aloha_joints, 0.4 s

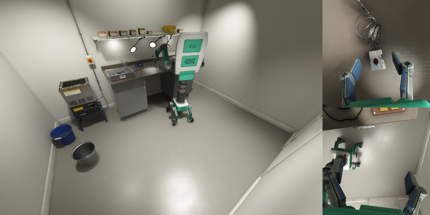R joints 155 -12 -42 87 25 -82 -41, 462 -447 1164, 0 0 -100, 0 -100 0, 116. L joints 133 -4 -9 70 -4 -61 79, 634 356 978, 4 22 -98, 99 -16 0, 66. Torso joints 234. Base. Camera -1685 812 1665, 77 -19 -61, -24 -97 0
[2.321, -0.063, -0.160, 1.215, -0.064, -1.062, 1.386, 0.57, 2.706, -0.202, -0.741, 1.516, 0.440, -1.428, -0.716, 1.00, 0.234, 0.000, 0.000, 0.000]

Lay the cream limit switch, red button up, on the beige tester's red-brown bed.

[2.308, -0.063, -0.164, 1.227, -0.062, -1.040, 1.393, 0.57, 2.705, -0.202, -0.741, 1.516, 0.440, -1.429, -0.715, 1.00, 0.234, 0.000, 0.000, 0.000]
